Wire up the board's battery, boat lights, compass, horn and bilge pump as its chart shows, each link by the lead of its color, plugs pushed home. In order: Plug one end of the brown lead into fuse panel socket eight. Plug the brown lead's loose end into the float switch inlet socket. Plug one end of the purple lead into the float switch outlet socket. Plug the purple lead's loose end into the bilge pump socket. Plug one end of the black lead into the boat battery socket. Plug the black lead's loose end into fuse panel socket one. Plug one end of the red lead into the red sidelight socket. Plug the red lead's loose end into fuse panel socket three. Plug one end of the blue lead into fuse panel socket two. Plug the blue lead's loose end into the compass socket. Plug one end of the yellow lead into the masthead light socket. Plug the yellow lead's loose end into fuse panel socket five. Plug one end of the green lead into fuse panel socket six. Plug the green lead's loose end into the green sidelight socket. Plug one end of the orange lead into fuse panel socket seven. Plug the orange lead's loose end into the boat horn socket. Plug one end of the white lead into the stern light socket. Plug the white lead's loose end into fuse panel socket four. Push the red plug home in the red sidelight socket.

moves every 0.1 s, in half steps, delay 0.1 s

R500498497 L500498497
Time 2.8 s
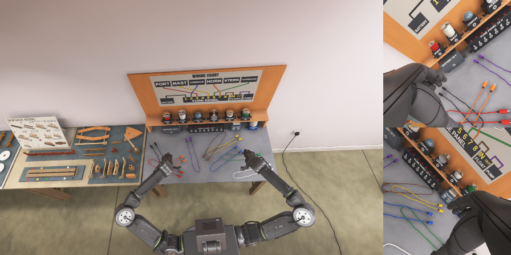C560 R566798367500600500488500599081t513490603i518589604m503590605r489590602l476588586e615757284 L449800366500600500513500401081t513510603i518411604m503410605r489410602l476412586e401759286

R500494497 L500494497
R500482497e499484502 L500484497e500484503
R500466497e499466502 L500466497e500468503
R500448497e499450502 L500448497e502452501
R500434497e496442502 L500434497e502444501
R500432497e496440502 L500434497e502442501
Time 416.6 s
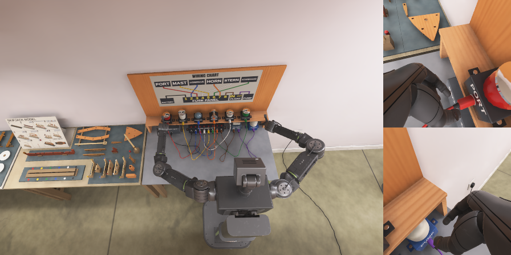C560 R616835453452577542587534535012t512522605i513557605m506537562r492533555l482533550e659768369 L428837455540571558587450501013t513478604i513442605m506463562r492467555l482468549e436802355

L497462397501520508500
L506468384501528513500
L512470379501532513500
L517472375501536516500
L519474376500536514500
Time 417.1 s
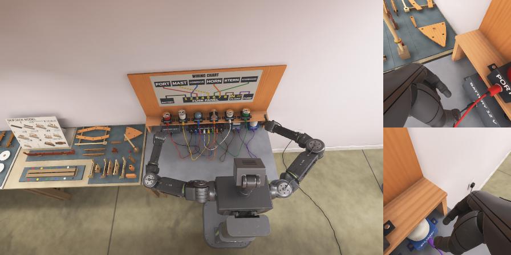C560 R615835453452577542587534535012t512522605i513557605m506537562r492533555l482533550e659768369 L427831435543573554589457488012t512478604i513443605m506463562r492466555l482467550e424794335

L520476385501534513500
L517480397499530512500e499370418
L514482417499524509500e508396437
L509486435498520506500e511424454
L506492457e508456471
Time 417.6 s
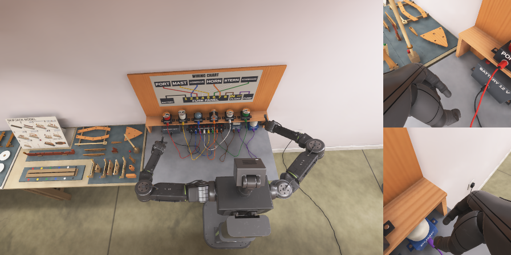C560 R616835453452577542587534535012t512522605i513557605m506537562r492533555l482533550e659768369 L430827415546577545589465470012t512478604i513443605m506463562r492466555l482467550e421768316

hold
hold
hold
hold
hold
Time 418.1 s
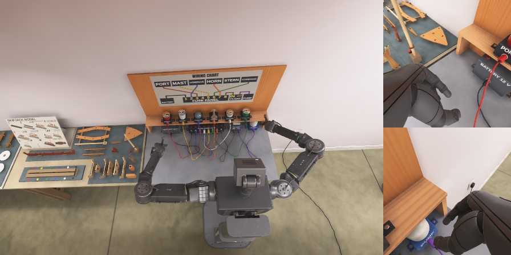C560 R615835453452577542587534535012t512522605i513557605m506537562r492533555l482533550e658768369 L431826411547577543588465466012t512478604i513443605m506463562r492466555l482467550e422762312

hold
hold
hold
hold
hold
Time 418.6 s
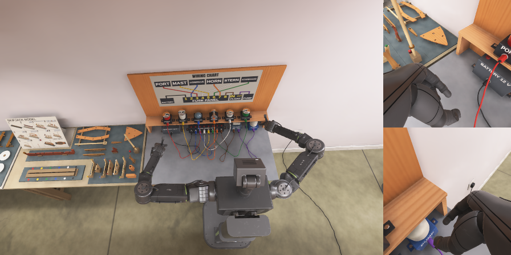C560 R615835453452577542587534535012t512522605i513557605m506537562r492533555l482533550e659768369 L431826411547577543588465466012t512478604i513443605m506463562r492466555l482467550e422762312

done
